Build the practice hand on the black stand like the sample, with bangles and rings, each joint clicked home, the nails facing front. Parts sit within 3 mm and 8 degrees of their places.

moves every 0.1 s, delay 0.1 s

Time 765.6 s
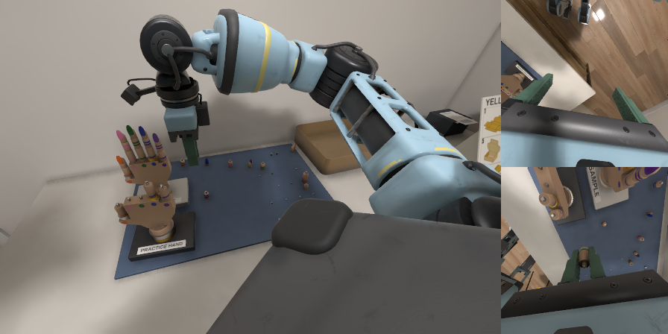C540 R467569338500600500483500599017e544530352 L432533227501600500438501422110e391515173 E448540

R454488474e452485486
R457499475500500500500
R461510478
R473520486
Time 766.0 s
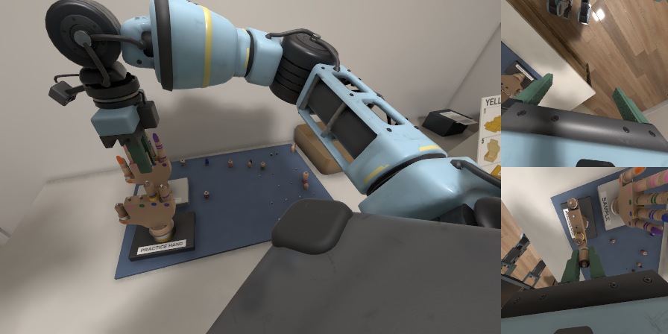C539 R448566327501600500483500599017e523525347 L432533227501600500438501422110e391515173 E448540

R487524493
R497516498
R500506500
hold
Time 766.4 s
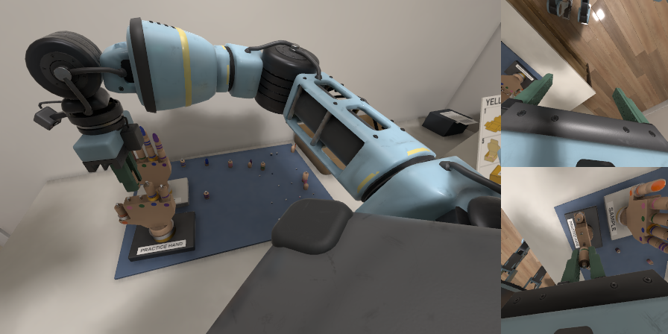C540 R442574324501600500483500599017e515529345 L432533227501600500438501422110e391515173 E448540

hold
R500508500
R500516500
R500517500
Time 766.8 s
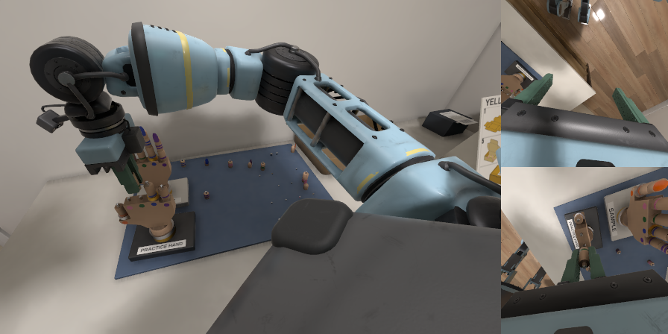C539 R442576324501600500483500599017e516529345 L432533227501600500438501422110e391515173 E448540

R500512500
R501506500
R502503500
R501502501
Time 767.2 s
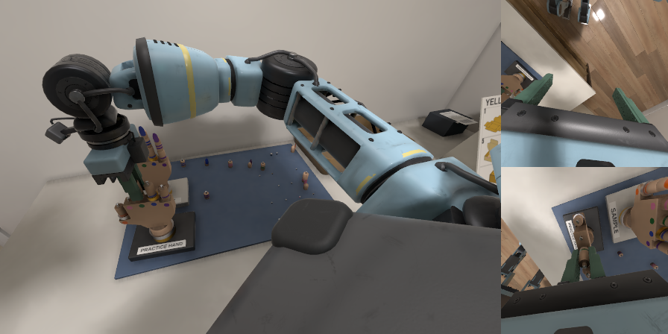C539 R442580324500600500483500599017e516532346 L432533227501600500438501422110e391515173 E448540

R499502501
hold
R498503499
R499503499
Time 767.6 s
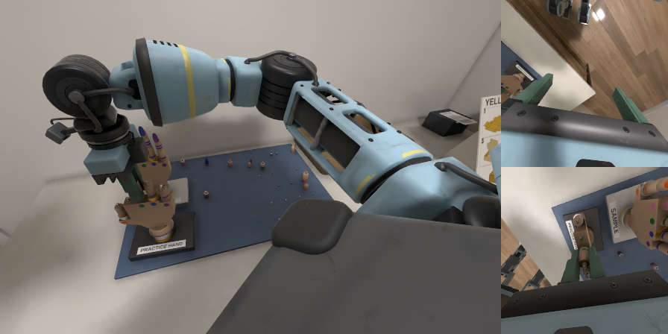C539 R442580324500600500483500599017e516532346 L432533227501600500438501422110e391515173 E448540

R501503498
R501507499
R500510500
hold
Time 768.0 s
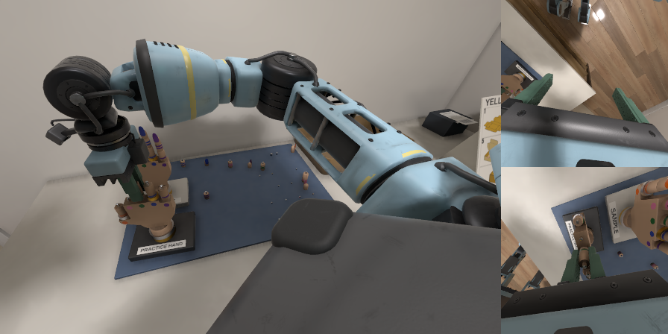C539 R442581324500600500483500599017e516532346 L432533227501600500438501422110e391515173 E448540

R500508500
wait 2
R500513500
R500518500
R500515500
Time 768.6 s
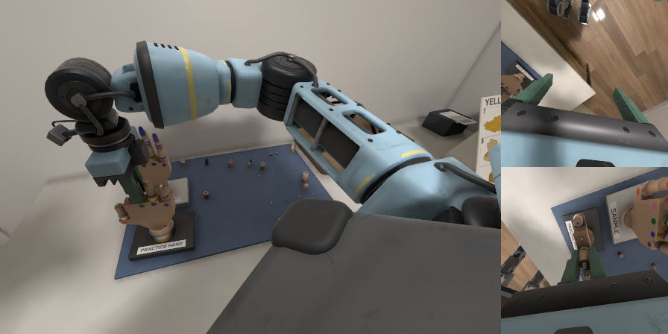C539 R442582324500600500483500599017e516533346 L432533227501600500438501422110e391515173 E448540

R500514500
R500507500
R500501500
R500499500
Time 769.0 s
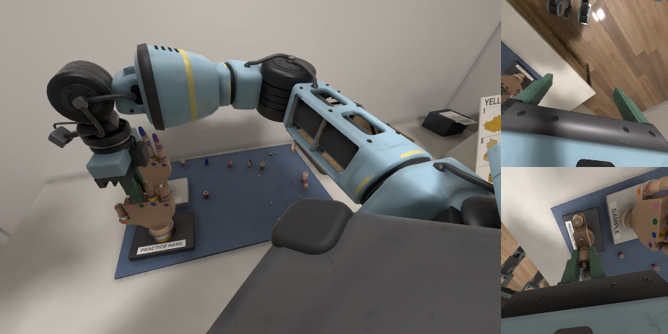C539 R442582324500600500483500599017e516533346 L432533227501600500438501422110e391515173 E448540

hold
hold
R500499500500499500518
hold
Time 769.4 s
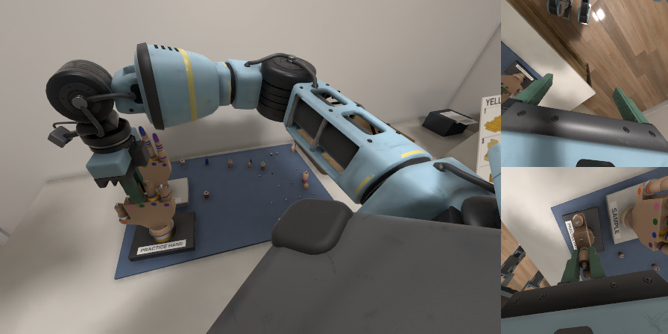C540 R442582324500600500483500599017e516533346 L432533227501600500438501422110e391515173 E448540

hold
hold
R500493500
R500481500
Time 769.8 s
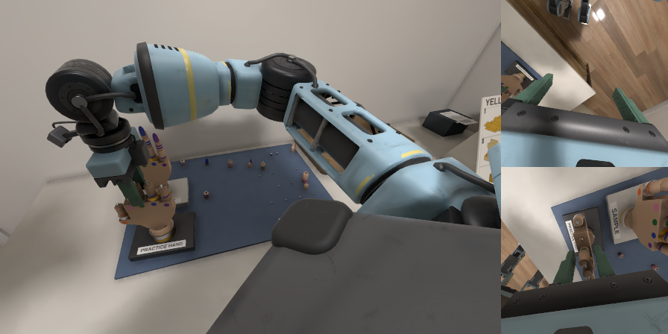C540 R442581324501600500482500598035e516533346 L432533227501600500438501422110e391515173 E448540

R506472501e505484499
R516471503500498500500e515484503
R529480507500496500500
R540496510500495500500
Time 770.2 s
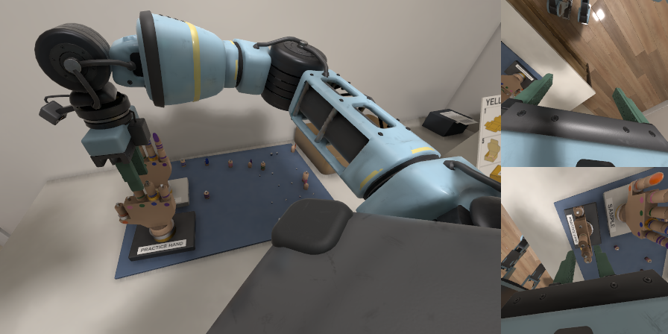C539 R447570325500600500481500598035e519528346 L432533227501600500438501422110e391515173 E448540

R548509513500494499497
R549512515500494499500
R548513516499494500500
R547514516499493500500
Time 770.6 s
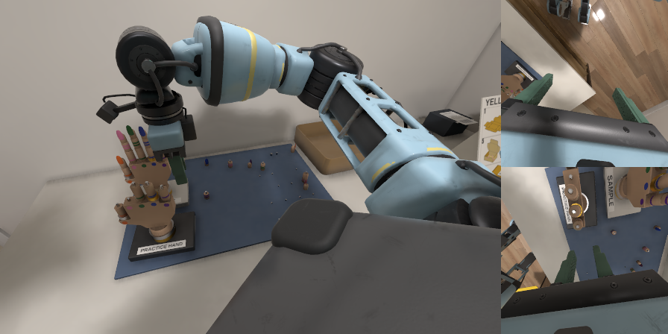C540 R467573330500600500472500596032e537530352 L432533227501600500438501422110e391515173 E448540

R546515518500493499500
R546516519500494499500e550510498
R546516520500494500500e553511495
R545515521500494500500e551511491
